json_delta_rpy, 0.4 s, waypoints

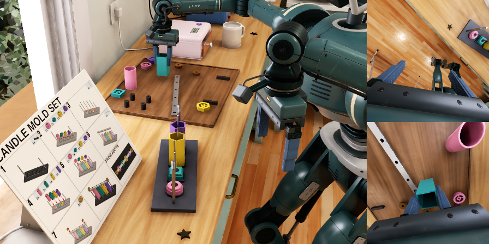R 410 -561 82, 0 0 -100, 87 -49 0, 37. L 381 336 284, 0 0 -100, 0 -100 0, 110. Base. Camera 733 1017 786, -21 -83 -51, -97 24 0

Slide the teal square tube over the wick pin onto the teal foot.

{"right": {"position": {"x": 23.7, "y": 144.2, "z": 60.8}, "rotation": {"roll": 0.2, "pitch": 0.2, "yaw": 3.3}, "grip": 0.24}, "left": {"position": {"x": 0.0, "y": 0.2, "z": -0.1}}, "base": {"forward": 0.0, "left": 0.1, "turn_left": 0.0}}
